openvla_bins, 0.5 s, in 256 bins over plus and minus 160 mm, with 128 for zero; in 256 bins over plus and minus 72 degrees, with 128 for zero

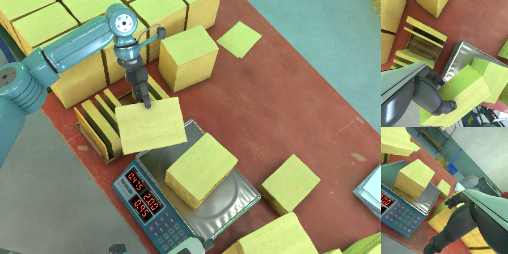R -20 283 735, -12 45 89, 82 -46 34, 96, tips 15 -12 123, 21 106 124, 4 106 125. L -115 -57 894, 28 96 -5, 21 -11 -97, 24, tips 15 -20 124, 14 -74 125, 6 -45 63. Base. Camera 1075, 12 -45 -89

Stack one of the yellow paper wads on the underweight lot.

128 128 128 128 128 128 255 128 128 128 128 128 128 128 128 128 182 175 131 106 120 81 24 128 128 128 128 128 128 128 128 128 128 128 128
